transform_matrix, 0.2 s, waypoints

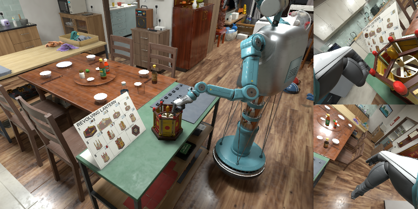R 459 -112 690, 0 0 -100, 100 0 0, 96, tips 15 -12 123, 21 106 124, 4 106 125. L 145 746 205, 7 28 -96, -20 -94 -29, 0, tips 21 -44 80, 17 -49 125, 6 -43 74. Base. Camera -550 1433 927, 65 -51 -55, -62 -79 0
right matrix: -0.001 1.000 -0.003 0.459 1.000 0.001 0.003 -0.112 0.003 -0.003 -1.000 0.690; gripper: 0.096; thumb: 0.015 -0.012 0.123; index: 0.021 0.106 0.124; middle: 0.004 0.106 0.125
left matrix: 0.977 -0.202 0.066 0.145 -0.213 -0.936 0.279 0.746 0.006 -0.287 -0.958 0.205; gripper: 0.000; thumb: 0.021 -0.044 0.080; index: 0.017 -0.049 0.125; middle: 0.006 -0.043 0.074
base: 0.000 0.000 0.000

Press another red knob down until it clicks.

right matrix: 0.000 1.000 -0.001 0.460 1.000 0.000 0.000 -0.109 0.000 -0.001 -1.000 0.691
left matrix: 0.978 -0.200 0.053 0.147 -0.206 -0.945 0.255 0.748 -0.001 -0.261 -0.965 0.214; index: 0.017 -0.048 0.125
base: 0.000 0.001 0.000
